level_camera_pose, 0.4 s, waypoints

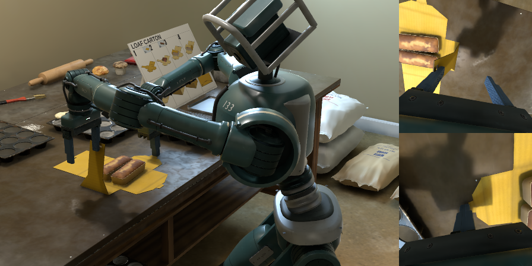R -142 838 1884, 4 100 8, -55 9 -83, 0. L -322 715 1603, -1 100 0, -54 -1 -84, 91. Base. Camera 851, 0 38 93, 100 0 0
R465709721504600508445509417000 L420679651499600500446499416091 B500500500

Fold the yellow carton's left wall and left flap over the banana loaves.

R464710721504600507445508417000 L419687650499600500445499416104
